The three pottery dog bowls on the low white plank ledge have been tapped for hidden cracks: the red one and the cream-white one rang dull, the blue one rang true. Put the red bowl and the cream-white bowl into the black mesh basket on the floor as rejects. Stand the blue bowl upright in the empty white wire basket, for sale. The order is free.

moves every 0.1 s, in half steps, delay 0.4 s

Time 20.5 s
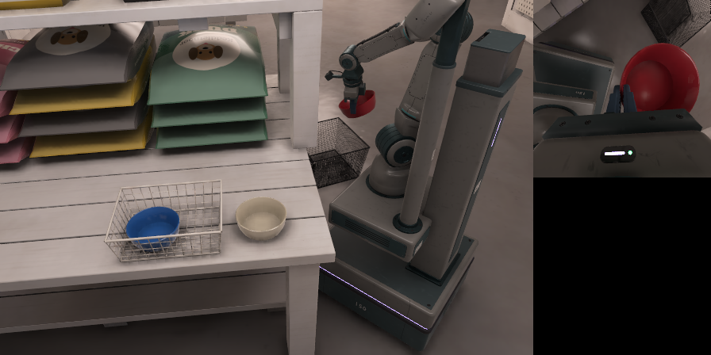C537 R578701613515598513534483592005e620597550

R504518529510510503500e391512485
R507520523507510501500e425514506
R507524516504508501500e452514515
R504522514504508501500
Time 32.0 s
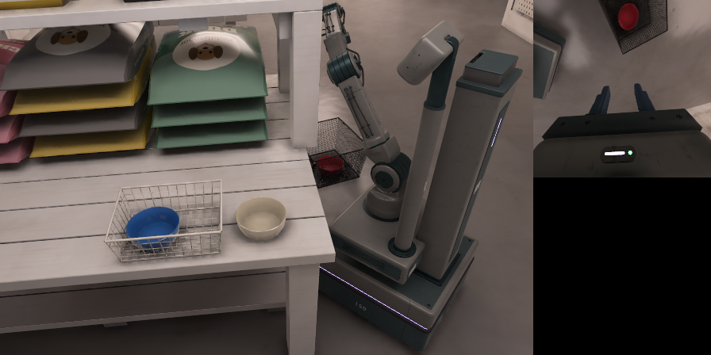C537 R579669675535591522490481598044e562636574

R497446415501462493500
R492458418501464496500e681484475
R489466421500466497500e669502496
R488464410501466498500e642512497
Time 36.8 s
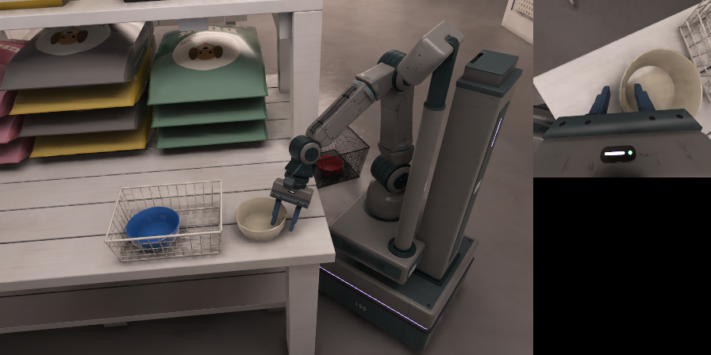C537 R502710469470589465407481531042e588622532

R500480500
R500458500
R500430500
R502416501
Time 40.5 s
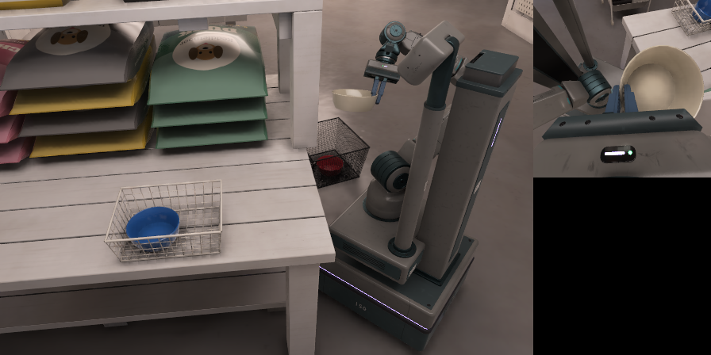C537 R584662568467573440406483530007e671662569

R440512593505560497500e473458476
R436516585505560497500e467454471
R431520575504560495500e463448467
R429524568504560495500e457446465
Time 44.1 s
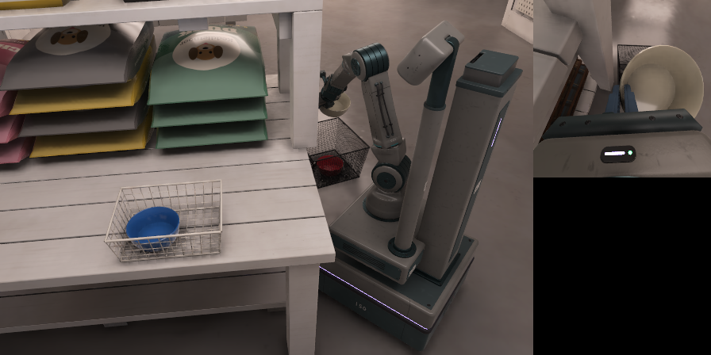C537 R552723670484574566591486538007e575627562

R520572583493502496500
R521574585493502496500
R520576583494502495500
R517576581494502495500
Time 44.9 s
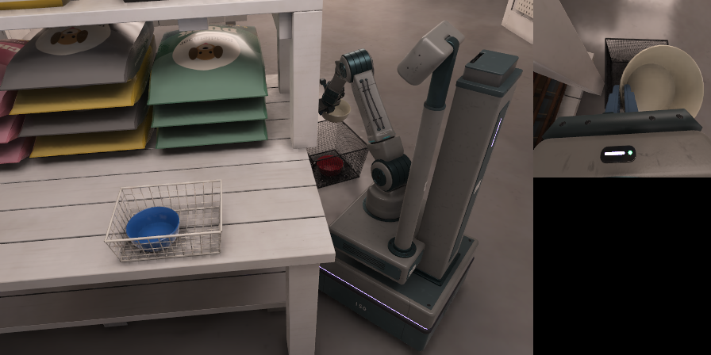C537 R560750700488581557591487538007e570647597

R502592561489506494500
R498598550489506494500
R497604539491506495500
R493608525494504495500
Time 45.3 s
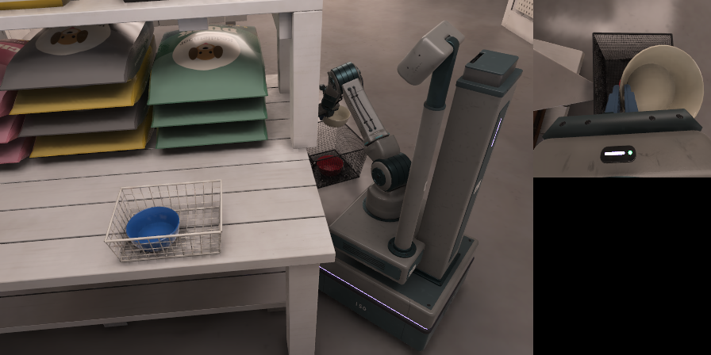C537 R562767715492586551592487536007e564668612

R496610515497502495500
R496612507
R499612502
R500612500501502498500
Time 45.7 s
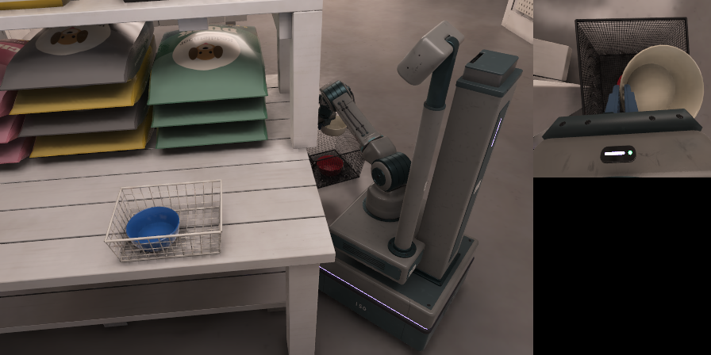C537 R562788724496589545593488534007e561691622

R500610500
R498608499
R500598500
R500578500
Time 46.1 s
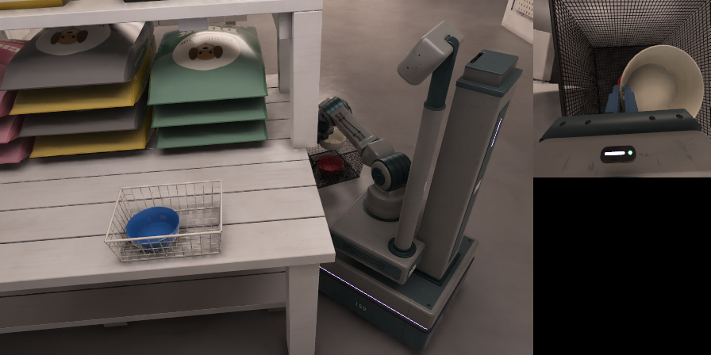C537 R562811725497590544593487533007e562709626

R500554500
R498532499
R500524500
R500520500
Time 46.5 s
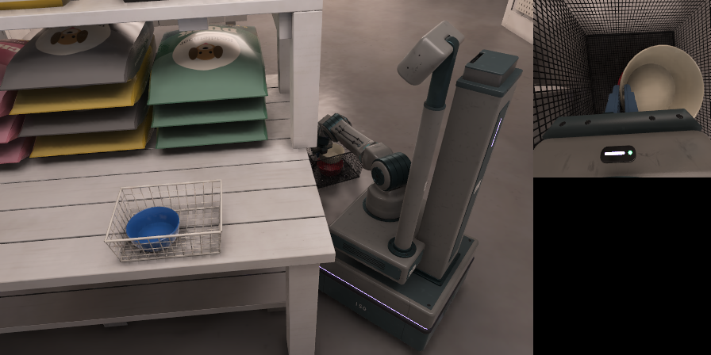C537 R562832724497590544594487533007e565729626

R502520501
R502520501
R500518500
R500510500
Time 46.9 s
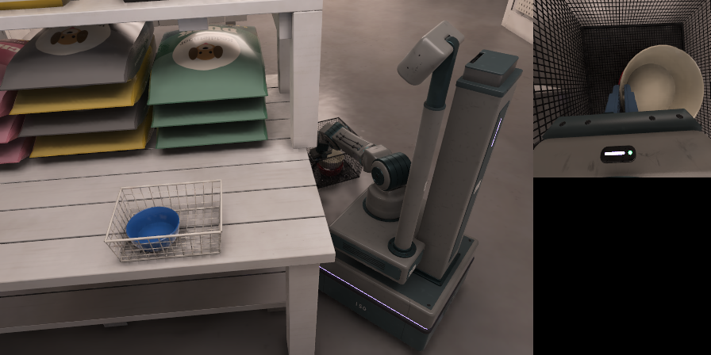C537 R561838724497590544594487533007e567736626

R500506500500500500521
hold
hold
R500500500
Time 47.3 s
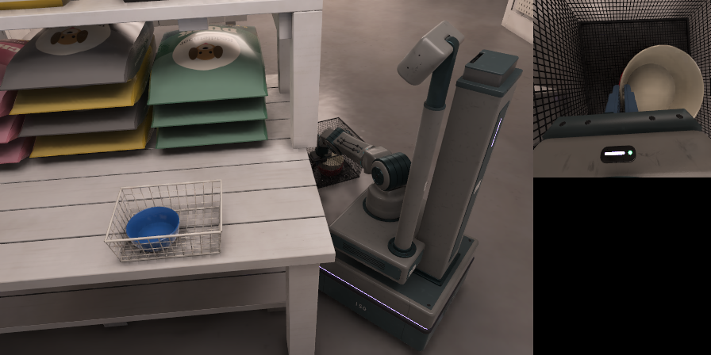C537 R562842725497590544594487533007e569741625

hold
hold
R498478499
R498450499
R494414501
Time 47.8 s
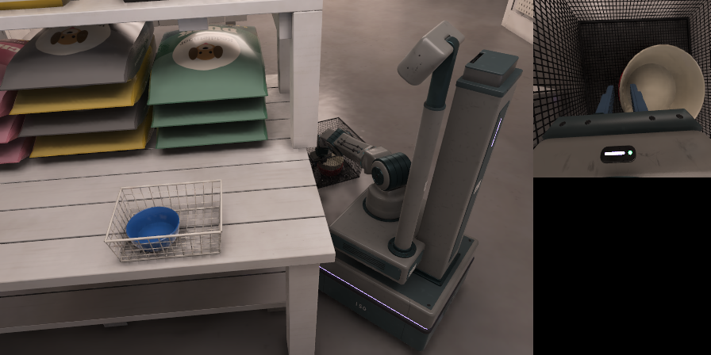C537 R562842725497590544594487533028e569742625

R497400497500500500503
R496384499
R498382499498500499513
R500380500
R498380499498500499513
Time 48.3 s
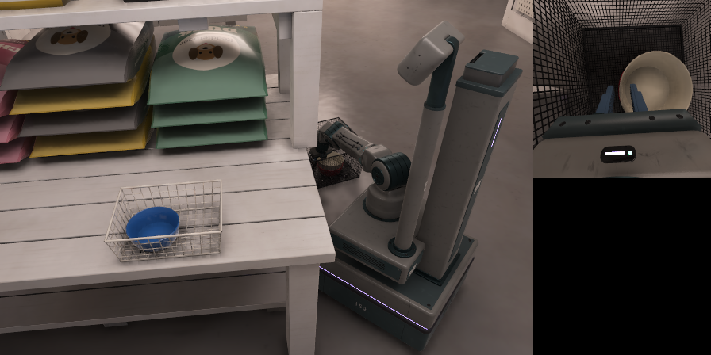C537 R561831725497590544594487533028e564725626

R500378500500500500500
R500380500500500500512
R500382500
R501390498500500500513
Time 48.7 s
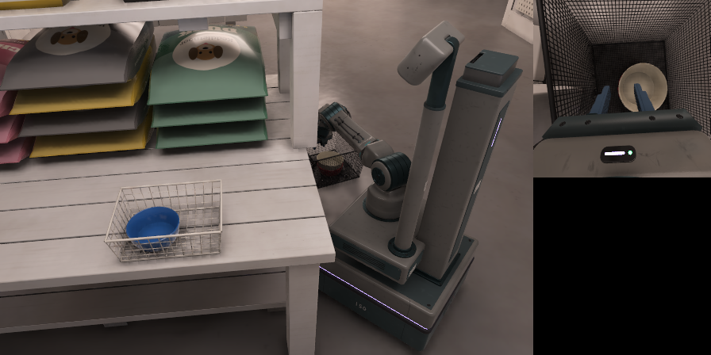C537 R561807724497590544594487533054e560704624

R500412500
R500438500
R500468500
hold
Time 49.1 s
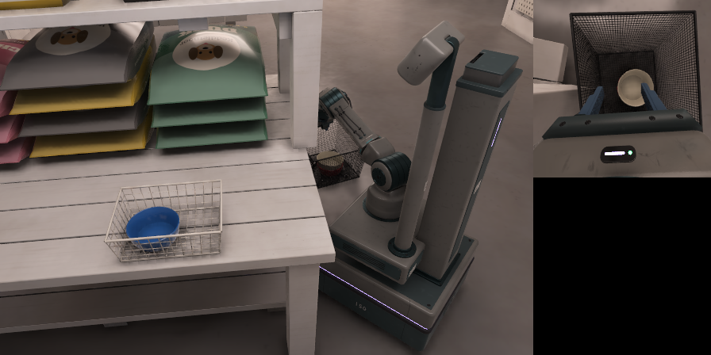C537 R561784724497590544594487533079e559688620

hold
hold
hold
hold
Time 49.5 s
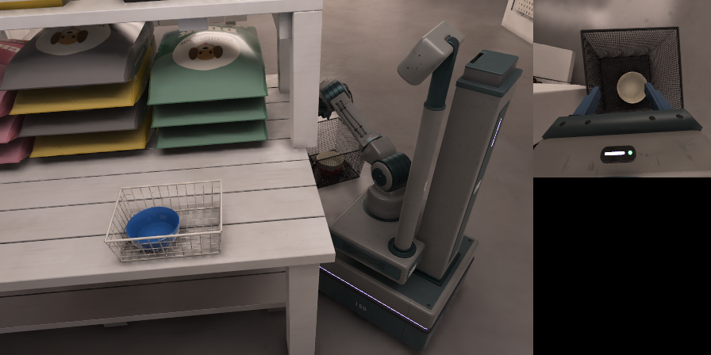C537 R561772724497590544593487533080e559683618

hold
hold
hold
hold
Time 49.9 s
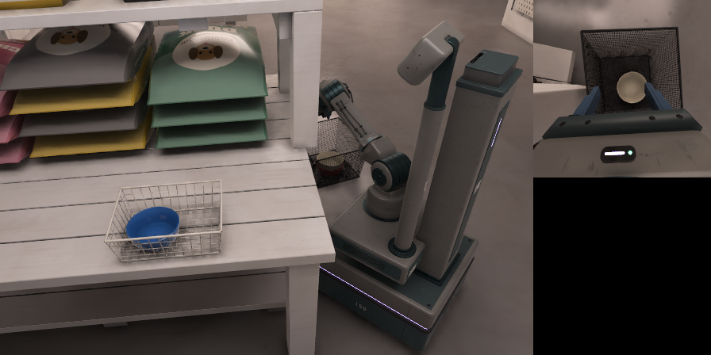C537 R561772724497590544594487533080e559683618

hold
hold
hold
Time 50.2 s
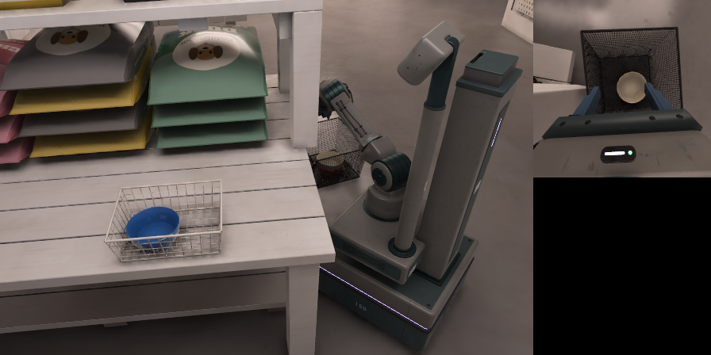C537 R561772724497590544594487533080e559683618

hold
hold
hold
hold
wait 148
done
